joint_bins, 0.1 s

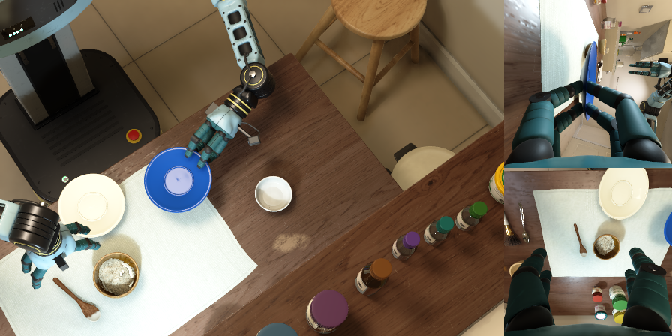R joints 96 38 -85 77 -87 99 129, 555 -216 226, 0 0 -100, 0 100 0, 112, tips 19 -66 131, 19 66 131, -19 66 131, -19 -66 131. L joints 14 43 -22 93 -65 59 -79, 495 131 95, 24 -93 -28, 7 -27 96, 0, tips 18 0 128, 19 -12 128, -19 -12 128, -19 1 128. Torso joints 632. Camera 996 -143 1678, -25 22 -94, 58 81 4

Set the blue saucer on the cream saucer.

128 128 128 128 128 128 128 255 128 128 128 128 128 128 128 128 128 128 128 128 137 119 119 123 125 134 128 0 128 128 128 128 128 128 128 128 128 128 128 128 128
